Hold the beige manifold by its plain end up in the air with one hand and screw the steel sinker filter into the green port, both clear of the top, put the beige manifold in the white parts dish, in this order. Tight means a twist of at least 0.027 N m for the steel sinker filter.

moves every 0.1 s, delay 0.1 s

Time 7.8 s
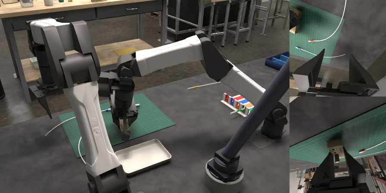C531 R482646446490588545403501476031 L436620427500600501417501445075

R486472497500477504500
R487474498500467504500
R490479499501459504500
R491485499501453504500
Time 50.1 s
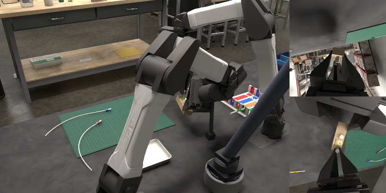C531 R534625467483594469423468445011 L538631454461555574409465478031

R478491512469577502500
R479492516469578502500
R481493517469578501500
R486495514469575501500
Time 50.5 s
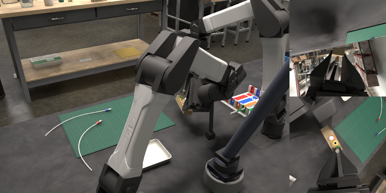C531 R533624468460584464409464519011 L539631454461555574409466478031

R492497511471570500500
R497499506476558500500
R500501502481544499500
R499500502487529500500
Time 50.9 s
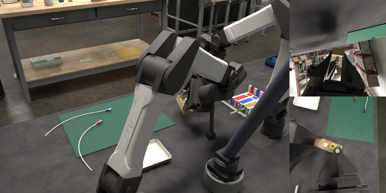C531 R534625468441577475438478576011 L539631454462555574409466478031

R498500503
R497499503496509500500
R497499503
R498499503
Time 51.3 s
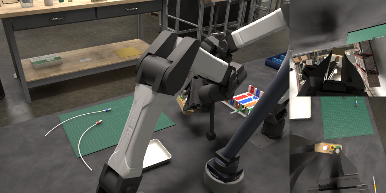C531 R534625468438575479452485587011 L539631454462555574409466479031

R499500501500501500516
R505502494502494500500
R510504486505484500500
R513504484510470500500
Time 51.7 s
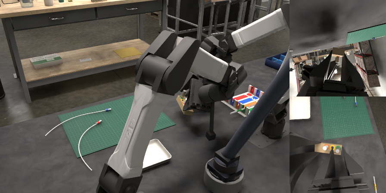C531 R534625468438576479453485587027 L539631454462555574409466479031

R514502485515456500500
R513500491520443501500
R515501494524434501500
R517503496526428501500
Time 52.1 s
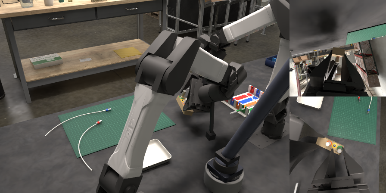C531 R534625468446579470426474562027 L539631454462556574409466479031

R518504497528424500500
R519504499528423499500
R518504502529422499500
R517504505530421498500
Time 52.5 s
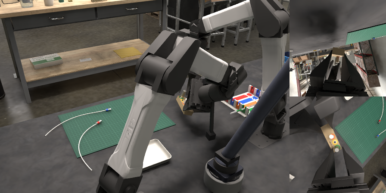C531 R534625469467587464407462495027 L539631454462556574409466479031

R516504508530422498500
R513502508530424498500
R510500507528429499500
R506501505524439499500
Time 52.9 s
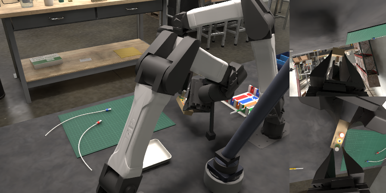C531 R534625469487596475437473427027 L539631454462556574409466479031

R504502504519451499500
R503501504514466499500
R502501504510479500500
R502500505506488500500
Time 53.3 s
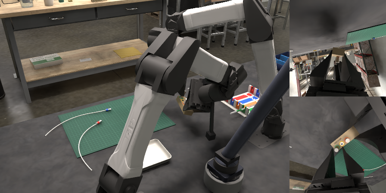C531 R535625468496599488478488403027 L539631454462556574409466479031

hold
hold
R499500503
R499500501501500501482
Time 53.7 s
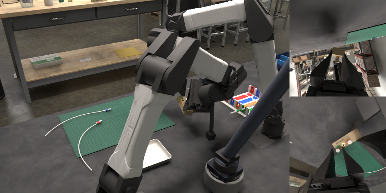C531 R535626468497600491484491402027 L539631454462556574409466479031

R498499495497507500500
R497499489492517500500
R495497487486532500500
R491495487480546500500
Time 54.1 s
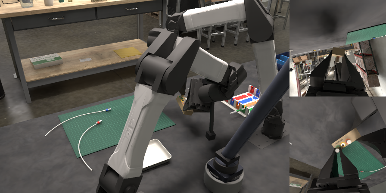C531 R535626468497599490479489403011 L539631454462555574409465479031

R487494491475559501500
R482493495471568502500
R480492499469574502500
R479492503468576502500
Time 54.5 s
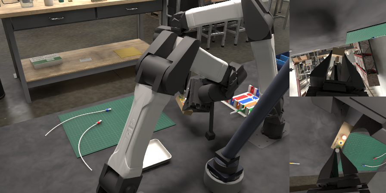C531 R534625468487596474435472430011 L538631454461555574409465478031

R478491507468577503500
R479491511469578502500
R480492514468578502500
R482492516468578501500
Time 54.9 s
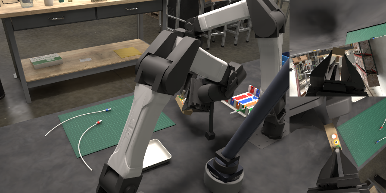C531 R533624468466587464407463499011 L538631454461555574409465478031

R487494514469575501500
R492496510471570500500
R497498505476558500500
R500500502481544500500
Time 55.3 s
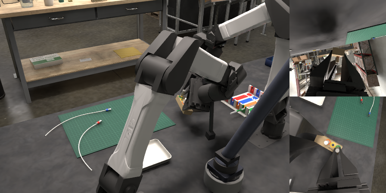C531 R534625469445578472430474566011 L539631454462555574409466478031

R499500502487529500500
hold
hold
R504501494500497500516
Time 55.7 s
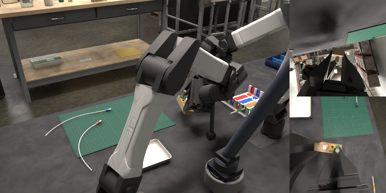C531 R534625468438576479452484586011 L539631454462555574409466479031

R510504487504485500500
R514504484510470500500
R515503485514456500500
R513501490520443501500
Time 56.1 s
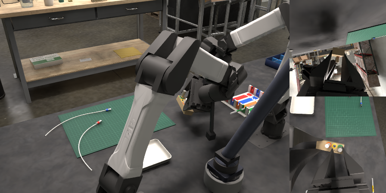C531 R535626467441577476443481580027 L539631454462555574409466479031

R514502493524433501500
R516503496527427501500
R518504498528424500500
R519504499529422499500
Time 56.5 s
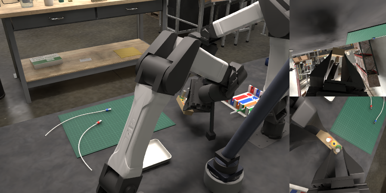C531 R534625468455583466412466532027 L539631454462555574409466479031

R518504502529422499500
R517504505530421498500
R516504508530422498500
R513503507529424498500
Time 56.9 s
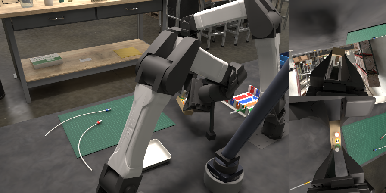C531 R534625469478592468416465458027 L539631454462555574409466479031

R510501507528429498500
R507501505524439499500
R504501504520451499500
R503501505514466500500
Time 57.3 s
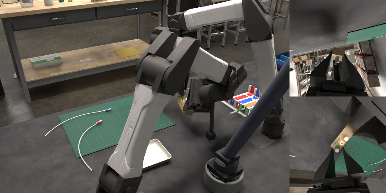C531 R535626468493598483462482409027 L539631454462555574409466479031

R502501505510478500500
R501501505506488500500
hold
hold
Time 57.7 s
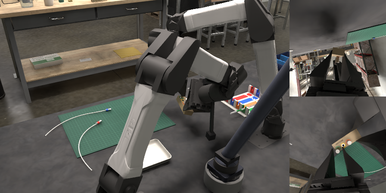C531 R536626468497599490482490402027 L539631454462555574409466479031

hold
R499498495497507500482
R497497489492517500500
R494496488486532500500
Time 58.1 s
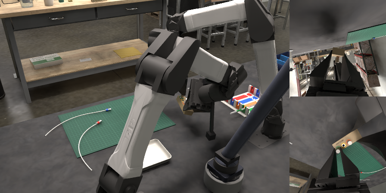C531 R536626468497599490483490402011 L539631454462555574409466479031

R490494488480546500500
R486493492475559501500
R481492496472568502497
R479492500469574503500
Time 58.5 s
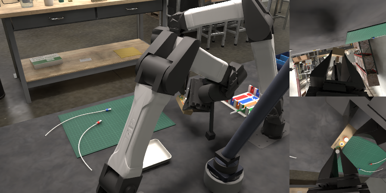C531 R535625468491597479447477418011 L538631454461554574409465478031

R478493503468576502500
R478492507468577502500
R479492511469578502500
R480492514469579502500
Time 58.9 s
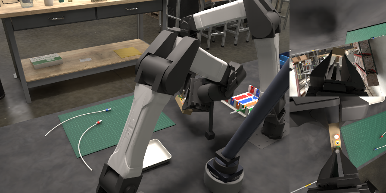C531 R533625468471589464409463480011 L538631454461555574409465478031

R483493516468579501500
R488495514469575500500
R493497511471570500500
R497499505476558499500
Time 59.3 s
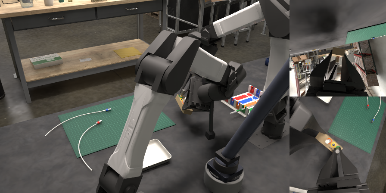C531 R533625469448580469421470553011 L539631454462555574409466478031

R500501501481544499500
R499501502487529499500
hold
hold
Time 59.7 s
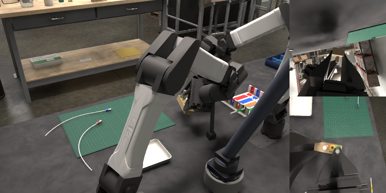C531 R534625468439576478448482583011 L539631454462555574408466478031

R504502494500497499516
R510504487504486499500
R514504484509471500500
R515503486515456500500
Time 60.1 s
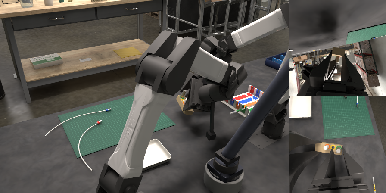C531 R534625468438576479451484586027 L539631454462555574409466478031

R514502491520443501500
R515501494524434501500
R516503496527428501500
R518504497528424500500
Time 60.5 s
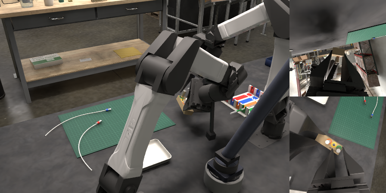C531 R534625468450581468418469549027 L539631454462555574409466478031

R519505498529422499500
R519505502529421499500
R518504505530421498500
R516504508530422498500
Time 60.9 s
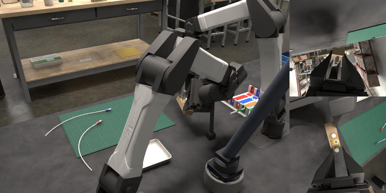C531 R534625469472590466410463476027 L539631454462555574409466478031

R512502507529425498500
R509501506528429498500
R506501504524439499500
R505502504520452499500
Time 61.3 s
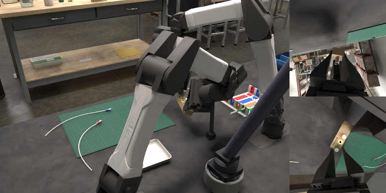C531 R534625468491597480450478416027 L539631454462555574409466478031

R504501505514466500500
R503500506510479500500
R501500506506488500500
hold
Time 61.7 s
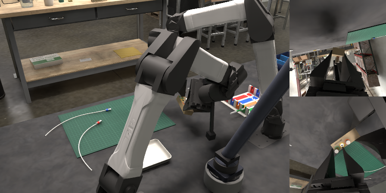C531 R535626468497599490481490402027 L539631454462555574409466478031

hold
hold
R499499495497507500482
R497498489492517500500
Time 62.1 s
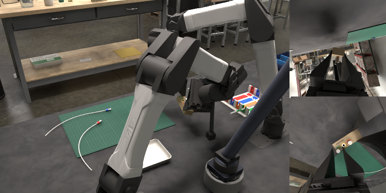C531 R535626468497600492484491402027 L539631454462555574409466478031

R494497486486532500500
R490496487480546500500
R486495490474559501500
R481494494471568503497
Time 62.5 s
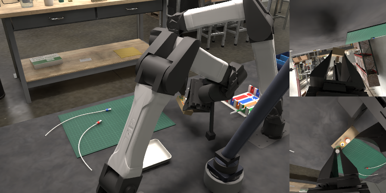C531 R535626468494598483460482410011 L538631454461555574409465478031

R479493499469574503500
R478493503469576503500
R478491508469577503500
R478491512469577502500
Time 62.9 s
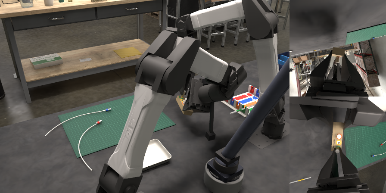C531 R534625467477591466414465462011 L538631454461555574409465479031

R479491516469578502500
R481492518469578501500
R487494515469576501500
R492497511471570500500
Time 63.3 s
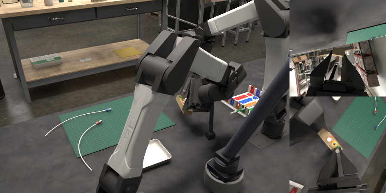C531 R533625468457583465410465528011 L539631454462555574409466478031

R497499506476558500500
R499501503481544499500
R499500503488529500500
hold
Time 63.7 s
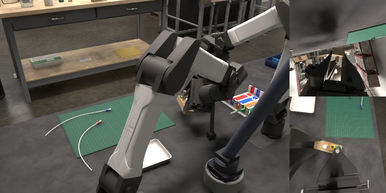C531 R534625468440576477445481582011 L539631454462555574408466479031

hold
R504502495500497500516
R510504487504485499500
R513504484510470500500
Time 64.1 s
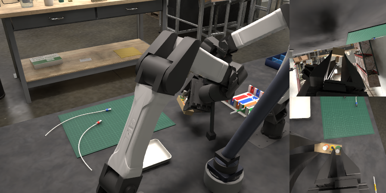C531 R534626468438576479452484587026 L539631454462555574408466479031

R515503485515456500500
R514501490520443501500
R515501493524434501500
R516502496527428501500
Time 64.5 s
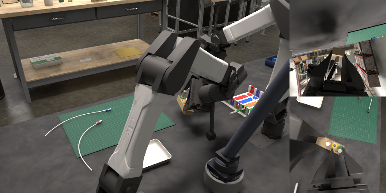C531 R535626468446579470426474562027 L539631454462555574409466479031

R518503497528424500500
R519504499529422499500
R519504502529422499500
R518504505529422498500
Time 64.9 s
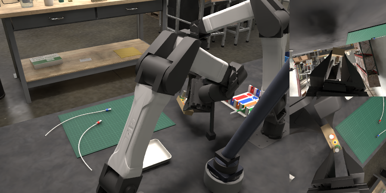C531 R534625468464586465407463504027 L539631454462555574409466479031

R515504508530422498500
R512502508530424498500
R509500506528429498500
R506500505524439499500
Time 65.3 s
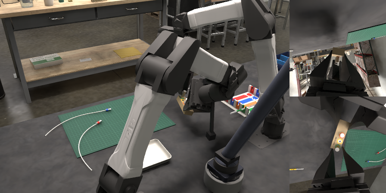C531 R534625469485595473431470434027 L539631454462555574409466479031

R504502504520451499500
R504502504514466499500
R503501504510478500500
R501501506506488500500
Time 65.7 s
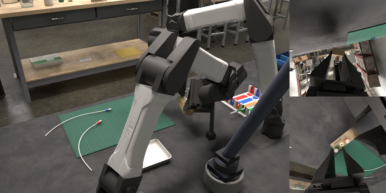C531 R535626467496599489478488403027 L539631454462555574409466479031

R500500505
hold
hold
R498499496497507500482
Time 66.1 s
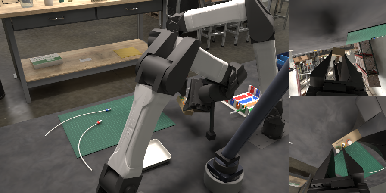C531 R536626468497600491484491402027 L539631454462555574409466479031

R497498490492517500500
R494497487486532500500
R491495488480546500500
R487494491475559501500
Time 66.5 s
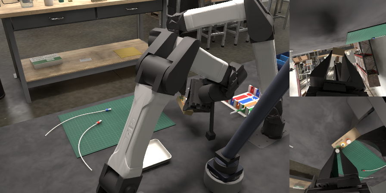C531 R535626468496599487471487405011 L539631454462555574409465479031

R482493495471568502497
R480493499469573503500
R479493503468576503500
R479492508469577503500
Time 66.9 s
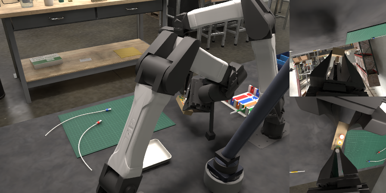C531 R534625468483593469423467445010 L539631454462555574409465479031

R478492512469578502500
R479492515469578501500
R482492517469578501500
R487494515469575500500
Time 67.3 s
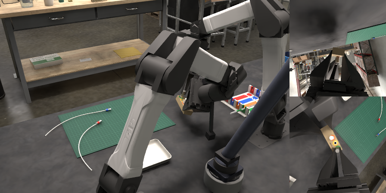C531 R533625468460584464409464519010 L539631454462555574409466478031

R493497511471570500500
R497499505476558500500
R499502501481544500500
R498501501487529500500
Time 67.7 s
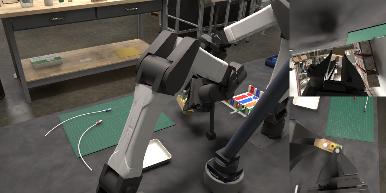C531 R534625468441577475439478576010 L539631454462555574408466479031

hold
hold
R498499503
R499499501500501500516
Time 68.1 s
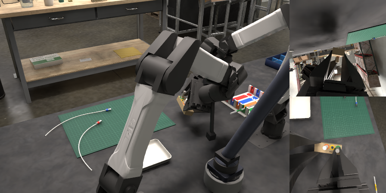C531 R534626468438575479453485587010 L539631453462556574408466479031

R504501493502494500500
R510503486505484499500
R513504484510470500500
R515503486515456500500
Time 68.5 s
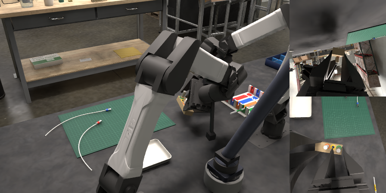C531 R535626467439576478449483584026 L539631454462556574408466479031

R514502490520443501500
R515502494524434501500
R516503496527428501500
R518504498528424500500
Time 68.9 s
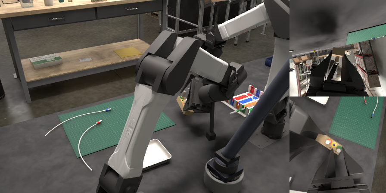C531 R535625468448580468422472556026 L539631453462556574409466479031

R519504499529422499500
R519505502529421499500
R518505504530422498500
R516504507530422498500
